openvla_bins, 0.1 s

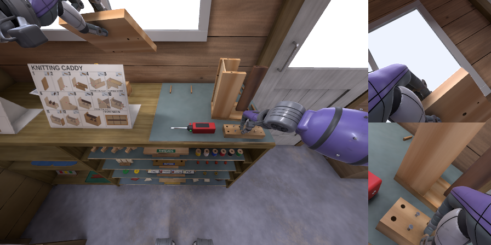R 267 33 557, 0 65 76, 1 -76 65, 0, tips 15 38 125, 16 56 126, 6 44 70, -10 40 63. L -198 -237 295, 21 -13 97, -18 97 17, 12, tips 17 -33 125, 23 -61 125, 7 -59 125, -11 -43 56. Base. Head 1 49. Camera 501, 0 -66 -75

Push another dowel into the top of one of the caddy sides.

128 128 128 128 128 128 0 128 128 128 128 128 128 128 128 127 128 128 128 128 128 128 128 128 128 0 128 128 128 128 128 128 128 128 128 128 128 128 128 128 128 128 128
